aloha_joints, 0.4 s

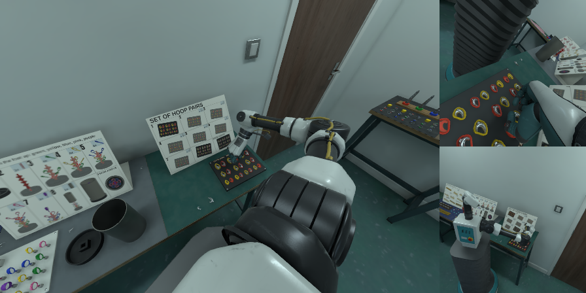R joints -14 75 91 112 -78 -98, 287 -480 46, 0 -1 -100, 1 100 -1, 5, tips 18 33 107, 18 61 108, 6 43 74, -10 40 66, -22 39 59. Torso joints 412. Base. Head -48 47. Camera 46 -67 664, 45 -51 -74, -75 -66 0
[-0.251, 1.313, 1.580, 1.955, -1.354, -1.707, 0.05, 0.018, 0.033, 0.107, 0.018, 0.061, 0.108, 0.006, 0.043, 0.074, -0.010, 0.040, 0.066, -0.022, 0.039, 0.059, 0.412, 0.000, 0.000, 0.000, -0.846, 0.819]

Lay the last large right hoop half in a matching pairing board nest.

[-0.404, 1.388, 1.920, 1.937, -1.130, -1.534, 0.05, 0.018, 0.033, 0.107, 0.018, 0.061, 0.108, 0.006, 0.043, 0.074, -0.010, 0.040, 0.066, -0.022, 0.039, 0.060, 0.412, 0.000, 0.000, 0.000, -0.845, 0.819]
